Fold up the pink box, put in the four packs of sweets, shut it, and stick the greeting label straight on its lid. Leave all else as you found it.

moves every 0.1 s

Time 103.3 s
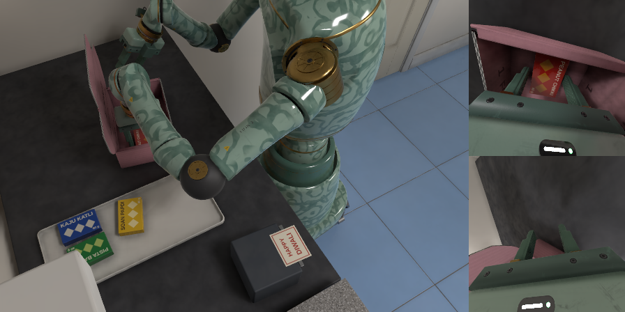C554 R424704480441580484563557553046e491713525 L444718421501600500404500474067e487672363

L500475500
L501454500500500503500
L503448497503500513500
L506455491506501522500e523492473
L512472473505501517500e534501467
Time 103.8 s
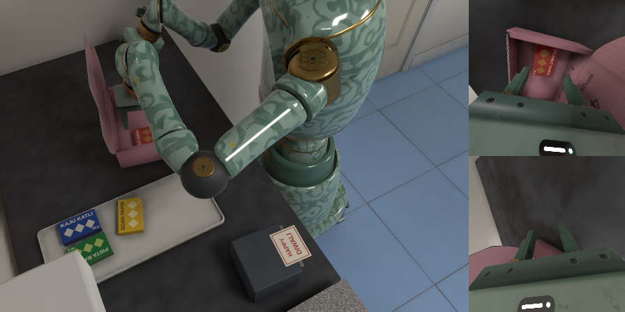C554 R424704481441580484563557553046e491712525 L444699420487599503404488474067e491662356

L517488456501502506500e541500464
L518498448499503501500
L516501446499503500505
L505504445
L493508446499502499500
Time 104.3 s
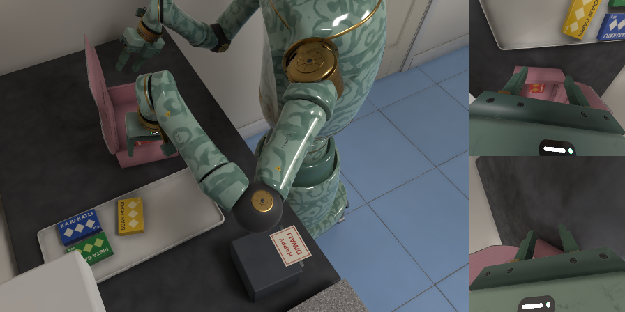C554 R424704480441579484563557553046e491713525 L452694394476597506405478477072e515661339

L484515449498503495500
L480522452496502491500
L479529456495502486500
L482532462494503483500
L490521478496502489500
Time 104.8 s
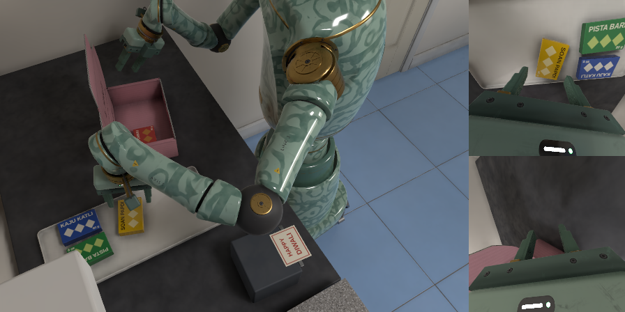C554 R424704480441579485563557553046e491713525 L442708366497600502401498483072e512664341

L497506493
hold
hold
L500500501499500500500
L500500501
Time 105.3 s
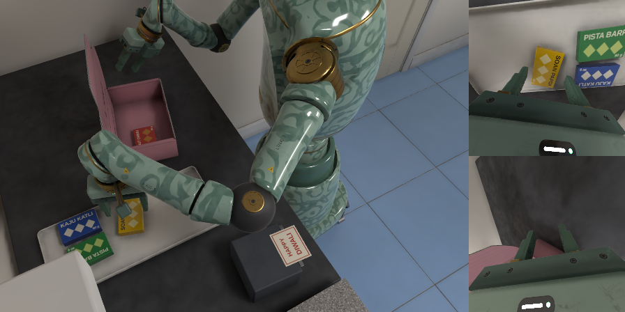C554 R424704480441580484563557553046e491713525 L441709364500600500401500484072e510665342

hold
hold
hold
L501515500
L502528499
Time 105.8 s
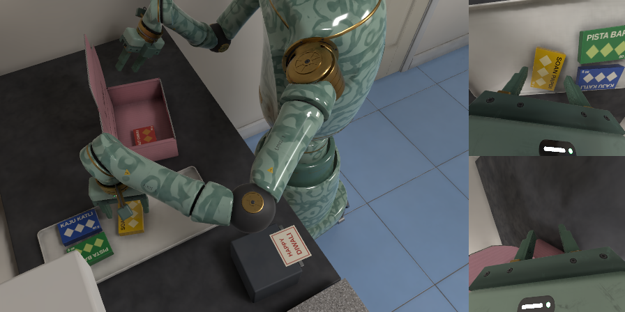C554 R424704480441579484563557553046e491713525 L442714364500600500401500484072e510666342

L502521499
L501508500500500500481
hold
hold
hold
L501496501500500501500
